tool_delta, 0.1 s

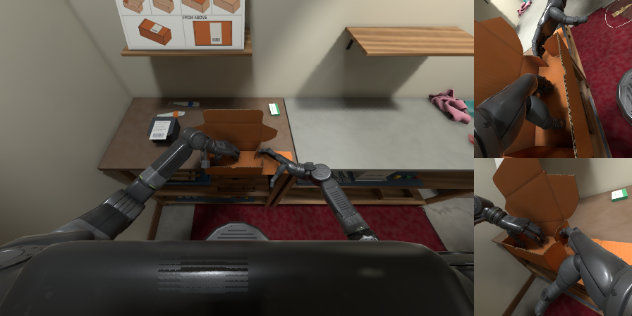R 110 612 316, -86 47 -17, -22 -5 97, 96, tips 14 -37 106, 20 130 106, 4 130 108, -12 131 105, -31 125 83. L -51 634 365, -1 100 1, -96 0 -29, 76, tips 15 -5 125, 21 -96 126, 4 -95 125, -13 -97 122, -28 -97 106. Base. Head 0 58. Camera 1411, 0 86 52, 100 0 0

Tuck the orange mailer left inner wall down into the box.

R508518517500500500500t500500500i500500500m500500500r500500500l500500500 L502508518500501500520t500517498i500500500m500493501r500500500l500499500
